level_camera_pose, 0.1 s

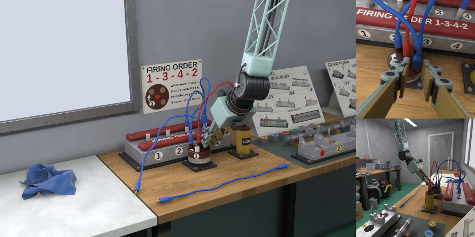R 104 542 1476, -34 73 59, 87 2 49, 24. Camera 653, -1 29 96, 100 3 0
R526635619466573559587502549024

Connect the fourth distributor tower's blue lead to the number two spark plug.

R527633617466573559587502549024
